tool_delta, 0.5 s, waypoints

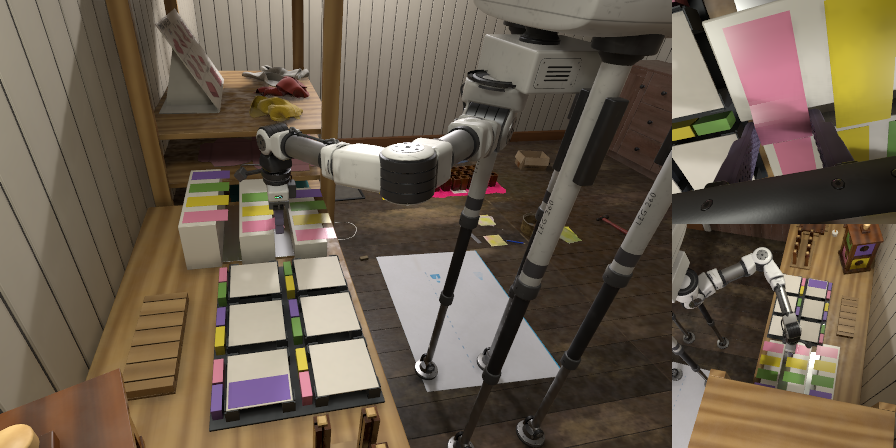R -125 563 850, 0 100 0, -20 0 98, 50. Base. Camera 659, 2 55 83, 100 -4 0

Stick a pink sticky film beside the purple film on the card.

R496501498499501500496 B500500500
